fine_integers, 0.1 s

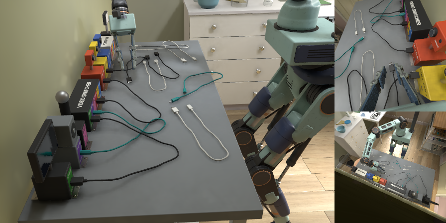R 636 -14 861, -11 56 -82, 98 19 0, 30. Base. Camera 516 1093 1313, -2 -86 -51, -100 3 -2
63588,-1359,86130,-16683,-20246,-5229,3014,0,0,0

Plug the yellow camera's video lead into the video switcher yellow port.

63589,-1210,85682,-16748,-20179,-5200,3014,7,1,0
